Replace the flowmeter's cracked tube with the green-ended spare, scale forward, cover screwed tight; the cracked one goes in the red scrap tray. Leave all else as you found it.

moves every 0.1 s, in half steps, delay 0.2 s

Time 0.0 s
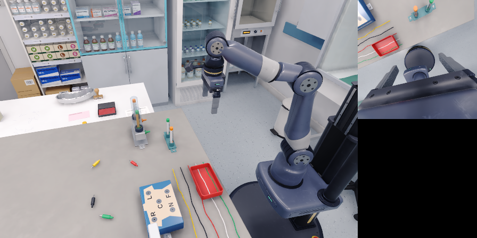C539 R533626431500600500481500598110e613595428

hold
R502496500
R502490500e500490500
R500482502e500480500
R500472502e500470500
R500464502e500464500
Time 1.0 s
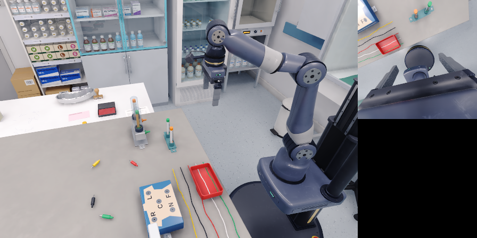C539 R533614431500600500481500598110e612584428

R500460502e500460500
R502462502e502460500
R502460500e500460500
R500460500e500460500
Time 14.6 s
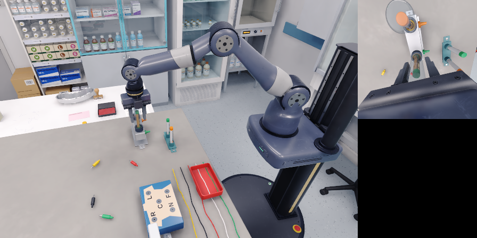C539 R461654440500600500598500517042e540566442

R502498500500610500460
R502498502500570500460
R502498500500526500461
R504498499
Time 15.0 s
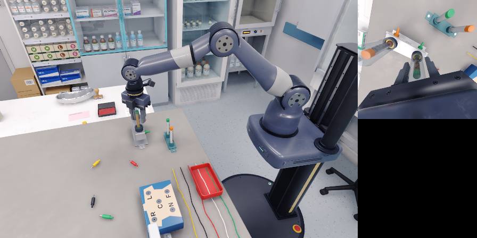C539 R461654440500600500580500439035e540566442

hold
hold
R504498499500450500500
R504498499500400500500
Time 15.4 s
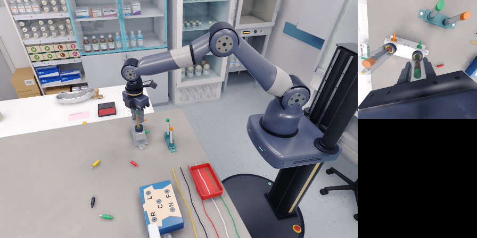C539 R460654441500600500576500436032e540566442

R504498499500378500500
R504498499500378500500
R506498499500376500500
R506498499500376500500
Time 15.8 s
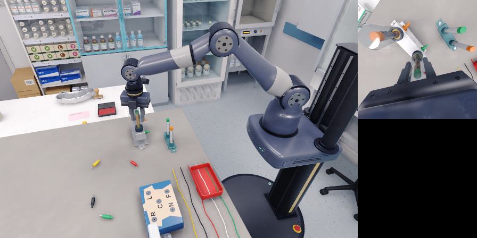C539 R460654441500600500599500510032e540566442

R506498499500378500500
R506498499500378500500
R506498501500376500500
R508498500500378500500
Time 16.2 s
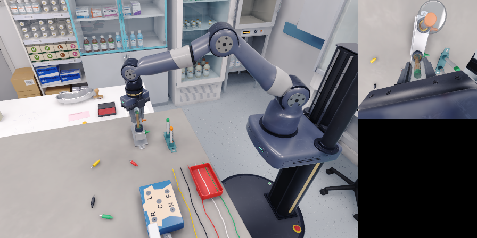C539 R460654441500600500554500584032e540566442

R508498500500378500500
R508498500500378500500
R508498500500378500500
R509498502502378500500
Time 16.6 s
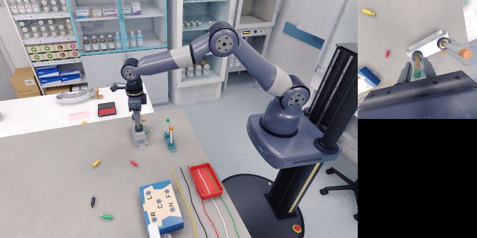C539 R460654440500600500467500594032e540566442

R507498503502380500500
R507498503502378500500
R507498503502378500500
R507498503502378500500
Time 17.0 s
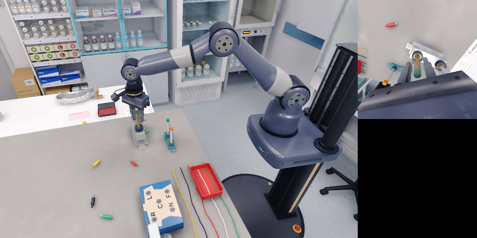C539 R460654440500600499406500533032e540566442

R507498503502378500500
R505498503502378500500
R505498503502380500500
R505498503500386500510
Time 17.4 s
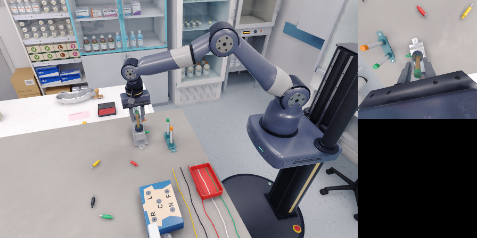C539 R460654440500600499415500447032e540566442

R505498503500428500500
R505498503502474502500
R500498502500494502500
R500500500500506500500
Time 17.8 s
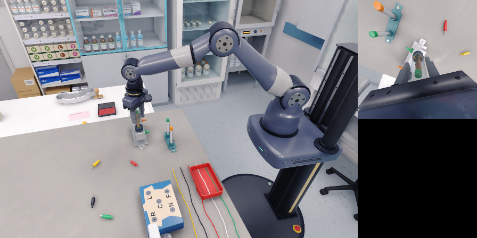C539 R461654441500600500454500411042e540566442

R502500500500550500500
R502498500500594500500
R502498500500614500500
R502498502500620500500
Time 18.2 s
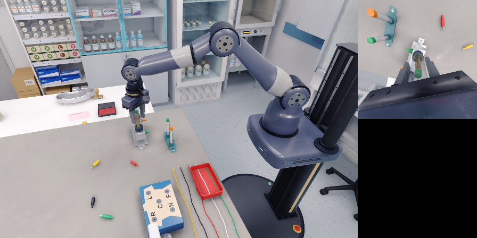C539 R461654440500600500426500432042e540566442

R502498502500618500500
R500498502500618500500
R500500500500620500500
R502498500500620500500
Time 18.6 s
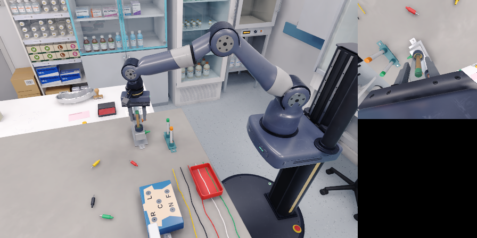C539 R461654440500600500401500515042e540566442

R502498500500620500500
R502498502500618500500
R502498502500620500500
R502498500500620502500
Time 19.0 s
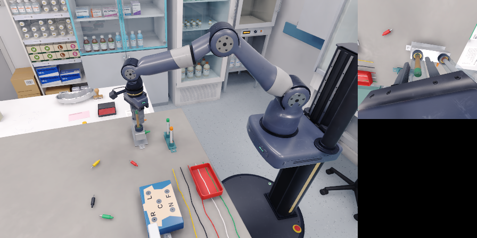C539 R461654440501600500450500587042e540566442

R502498500500618502500
R502498500500620500500
R502498502500620500500
R502500502500620500500
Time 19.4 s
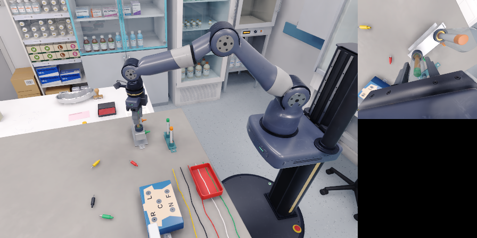C539 R461654440500600500537500593042e540566442

R502498502500620500500
R500498500500620500500
R500498500500620502500
R502500500500620502500
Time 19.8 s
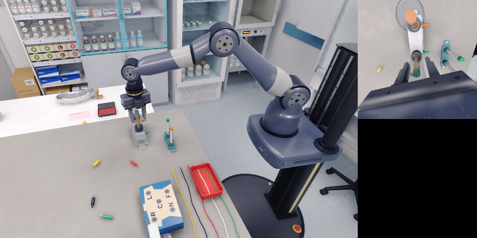C539 R461654440501600500596499529042e540566442

R502498502498620500500
R502498502498610500460
R502498502500570500460
R502498500500524500460
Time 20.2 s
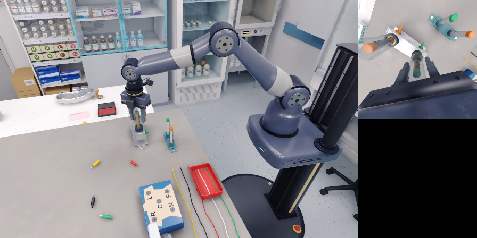C539 R461654440500600499583499444040e540566442

R504498499500504500500
R504498499500492500500
R504498499500450500500
R504498499500404500500
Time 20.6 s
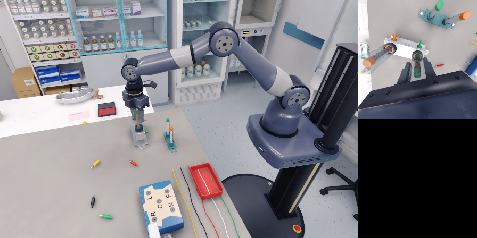C539 R460654441500600500578500437032e540566442

R504498499500382500500
R504498499500378500500
R504498499500380500500
R504498499500378500500
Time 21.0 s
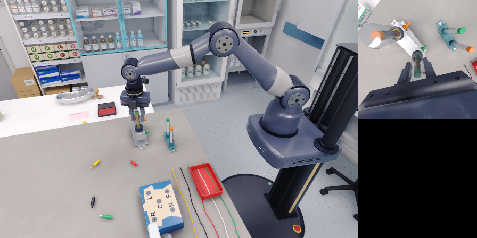C539 R460654441500600500599500510032e540566442

R504498499500380500500
R504498499500378500500
R506498499500378500500
R506498499500378500500
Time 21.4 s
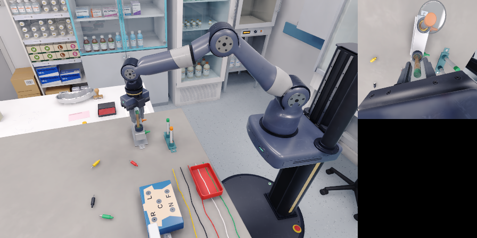C539 R460654440500600500553500585032e540566442

R506498499500376500500
R506498499500378500500
R506498501500380500500
R506498501500378500500
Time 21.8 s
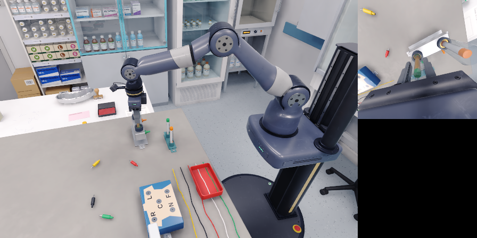C539 R460654440500600500468500595032e540566442

R506498501500378500500
R504498501500380500500
R504498501500378500500
R504498501500378500500
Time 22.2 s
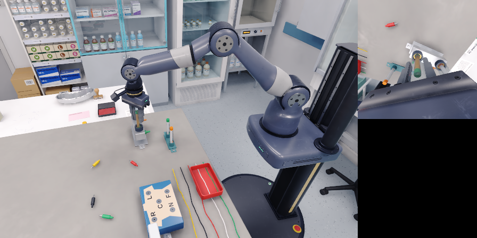C539 R460654440500600500406500534032e540566442

R504498501500378500500
R504498501500378500500
R504498501500380500500
R504498501500386500500
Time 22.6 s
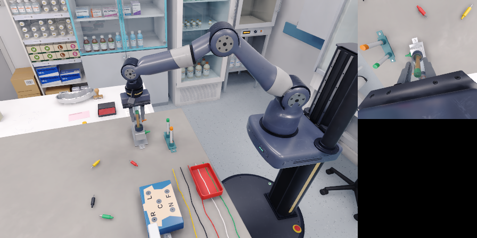C539 R460653440500600500415500447032e540566442

R502498502500430500500
hold
hold
hold
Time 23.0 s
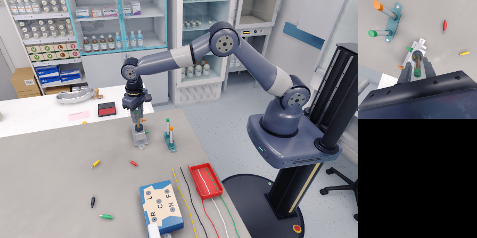C539 R460653440500600500454500411032e540566442

R502498502500498500510
R502500502500506500500
R502500502500550500500
R502498500500596500500
R502498500500616500500
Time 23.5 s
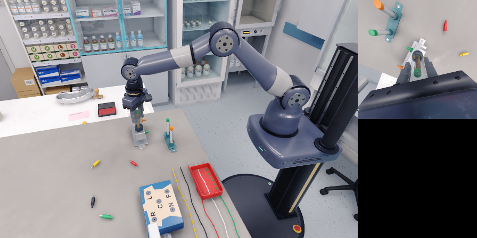C539 R460654440500600500449500414042e540566442

R502498500500616500500
R502498502500618500500
R502498502500620500500
R502498502500620500500
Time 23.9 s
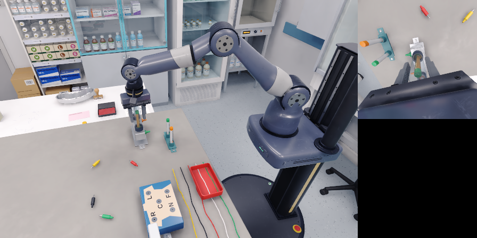C539 R460654440500600500402500482042e540566442

R502498500500620500500
R502498500500620500500
R502498500500620500500
R502500502500618500500
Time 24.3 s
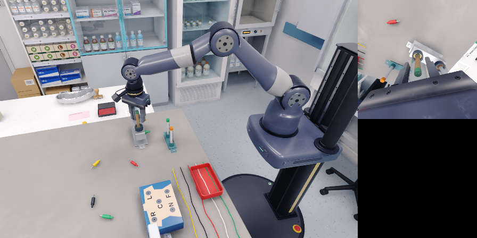C539 R460653440500600500425500566042e540566442

R502500502500616500500
R502498502500618500500
R502498500500618500500
R500498500500620500500
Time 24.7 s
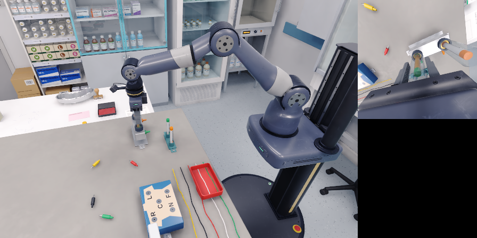C539 R461654440500600500504500600042e540566442

R500498500500620500500
R502498502500620502500
R502500502500620502500
R502498502500620500500
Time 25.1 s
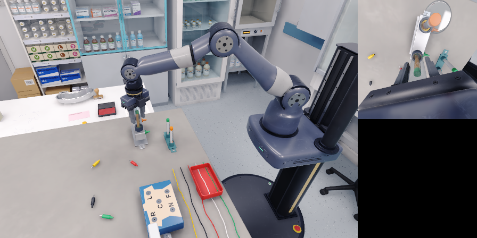C539 R460653440501600500581500558042e540566442

R502498500500620500500
R502498500500618500500
R502498500500612502460
R502498502500570502460
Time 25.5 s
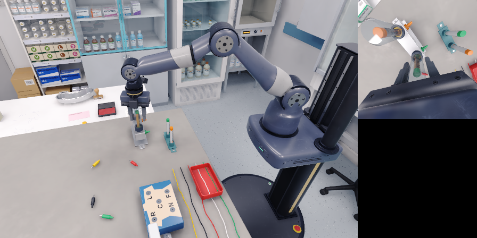C539 R460654440501600500596500473042e540566442

R502498502500526500460
R502498502500504500465
R504498499
R504498499500498500500
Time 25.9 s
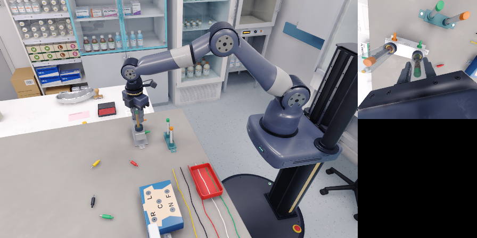C539 R460654440500600500576500435032e540566442

R504498499500490500500
R504498499500450500500
R504498499500404500500
R504498499500384500500
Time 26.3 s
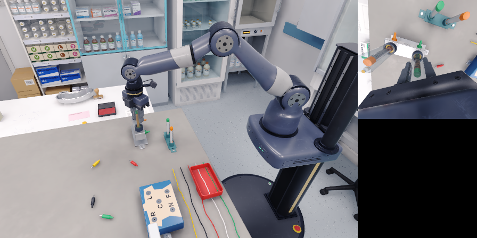C539 R460654440500600500581500441032e540566442

R504498499500380500500
R504498499500378498500
R504498499500380498500
R504498499500380500500
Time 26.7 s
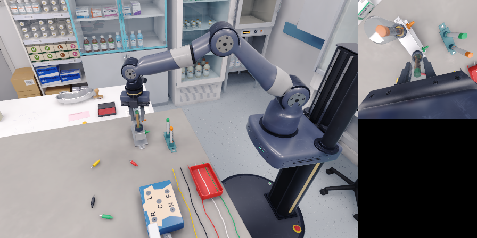C539 R460653441500600500597500522032e540566442

R504498499500378498500
R506498499500378498500
R506496499500378500500
R506496499500380500500
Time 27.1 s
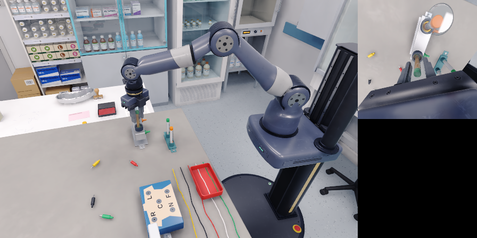C539 R460653440500600500543500590032e540566442

R506496499500380500500
R504496501502378500500
R504496501502378500500
R504496501502380500500
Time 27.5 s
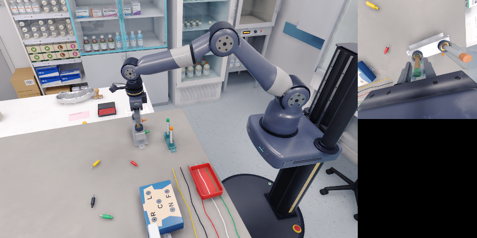C539 R460653440500600500457500590032e540566442

R504496501502382500500
R504496501500380500500
R504496501500378500500
R504496501502376500500
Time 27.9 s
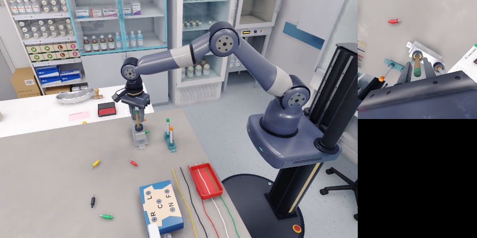C539 R460653440500600499403500523032e540566442

R504496501500380500500
R504496501500378500500
R502496502500384500500
R502496500500408500500
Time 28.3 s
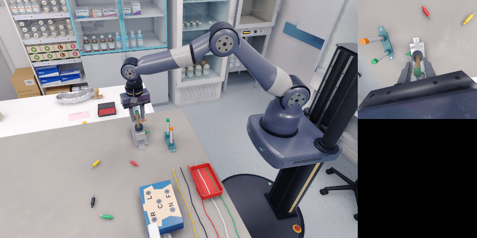C539 R460653440500600500422500437032e540566442

R502496500500434500500
R502496500500466500500
R502498502500490500500
R502498502
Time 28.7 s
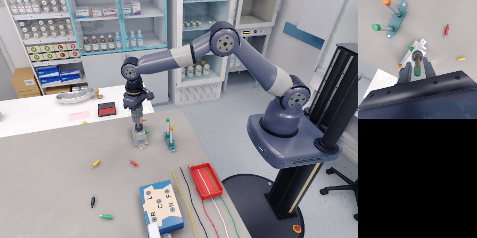C539 R460653440500600500473500404032e540566442

hold
R502494500
R502480500
R502466502
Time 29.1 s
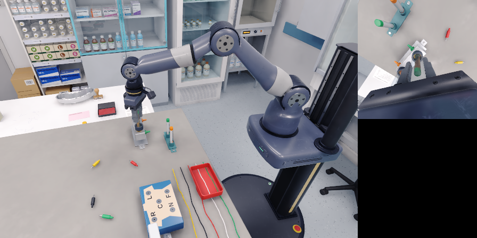C539 R461652440500600500474500403032e541565442

R502458502500510500500
R502454502500522500500
R502436500500540500500
R502416500500554500500
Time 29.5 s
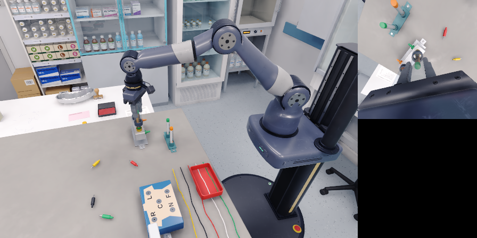C539 R461644440500600500467500406032e542563442

R502408500500560500500
R504416499500558500500
R511438485500554500500
R520466469500552500500
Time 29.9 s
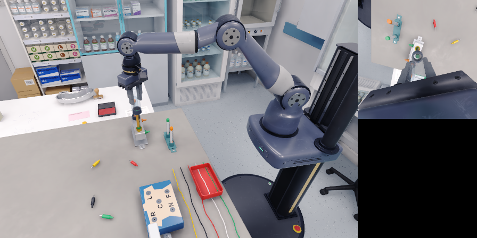C539 R460626440500600500431500428032e545559442

R532494443500554500500
R544512424500564500500
R547530418500574500500
R544548422500584500500
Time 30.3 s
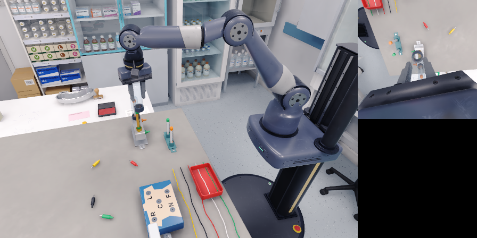C539 R467623428500600500407500464032e551554437

R534576441498590500500
R521598467498590500500
R511616487498590498500
R503620497500586500500
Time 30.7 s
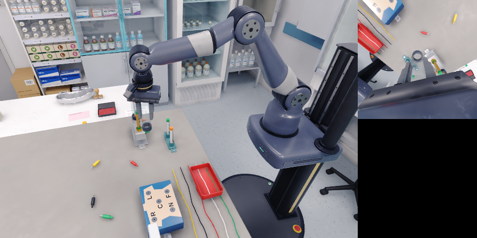C539 R474639416500600500404500528032e553553431

R502614502500578500500
R502596500500566500500
R500568502500548502500
R502548502500532502500
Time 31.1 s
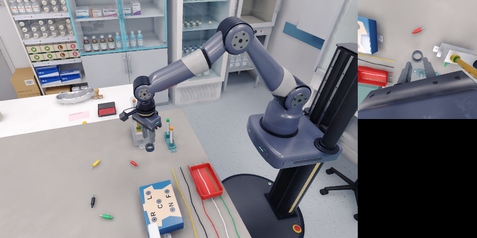C539 R474663415501600500435501576032e545561429

R502532502500516500500
R500524502
R500512502
hold
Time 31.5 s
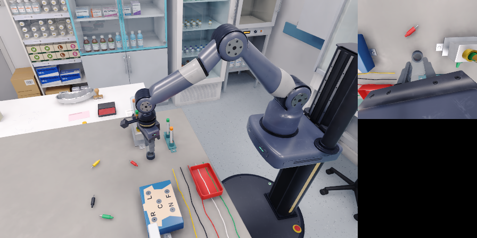C539 R474672415501600500447500585032e542565429

hold
R502498502
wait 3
R502498502500500500518
hold
hold
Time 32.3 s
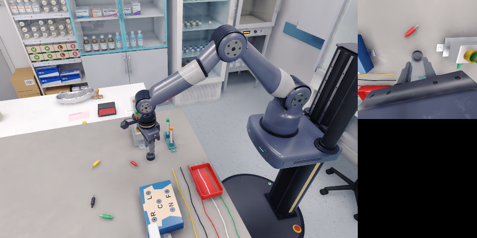C539 R474672415501600500447500585035e542565429

hold
R500492500
R500474500
R502448502
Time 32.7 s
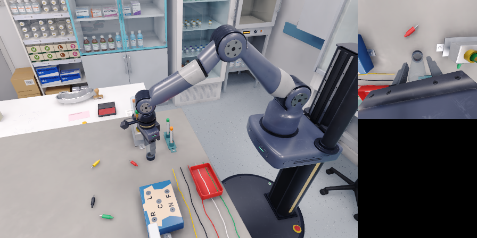C539 R474672415501600500447500585050e542565429

R502420502
R501406506497500505486
R497416515492500512500
R493432530486500522500
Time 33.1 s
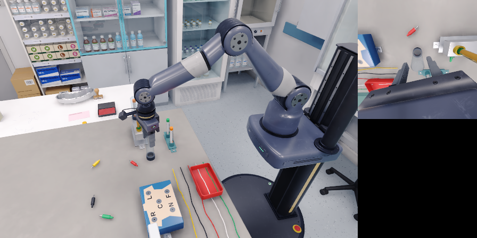C539 R474656415499600499447500585050e548557430

R484446549475500536500
R481458562468500548500
R481470568467500553500
R481480568469500552500
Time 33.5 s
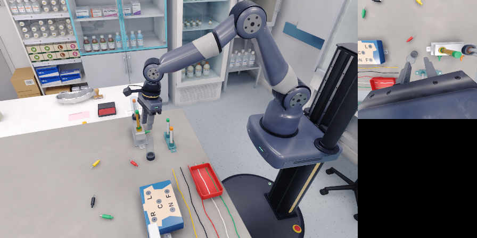C539 R471644424474595483447501585036e559546440

R484492563474500547500
R486500556476500540500
R488502546481500533500
R491500533485500526500
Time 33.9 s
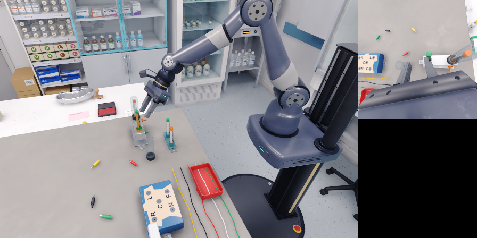C539 R467642438444575465447500585036e564543450

R494498520491500516500
R498498509495500507500
R500498502
hold
